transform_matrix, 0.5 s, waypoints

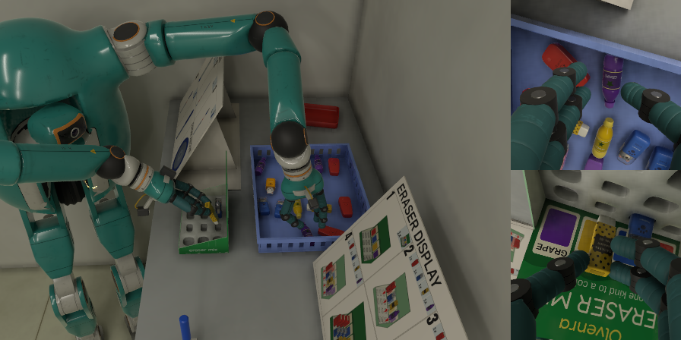R 355 273 80, 31 74 -60, -94 16 -28, 15, tips 0 -14 145, 12 20 147, -12 17 146. L 489 483 79, 12 26 -96, -21 -94 -28, 26, tips 0 29 143, 12 -16 156, -12 -12 156. Base. Camera 1104 35 862, -68 34 -65, 43 90 2
right matrix: 0.111 -0.945 0.308 0.355 -0.657 0.163 0.736 0.273 -0.746 -0.284 -0.602 0.080; gripper: 0.015; thumb: 0.000 -0.014 0.145; index: 0.012 0.020 0.147; middle: -0.012 0.017 0.146
left matrix: 0.972 -0.206 0.116 0.489 -0.230 -0.939 0.257 0.483 0.056 -0.276 -0.959 0.079; gripper: 0.026; thumb: 0.000 0.029 0.143; index: 0.012 -0.016 0.156; middle: -0.012 -0.012 0.156
base: 0.000 0.000 0.000

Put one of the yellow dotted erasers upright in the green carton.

right matrix: 0.118 -0.938 0.325 0.359 -0.653 0.174 0.737 0.276 -0.748 -0.300 -0.592 0.070; gripper: 0.000; thumb: 0.000 -0.008 0.143; middle: -0.012 0.010 0.144
left matrix: 0.954 -0.288 0.081 0.489 -0.299 -0.923 0.242 0.484 0.005 -0.255 -0.967 0.068
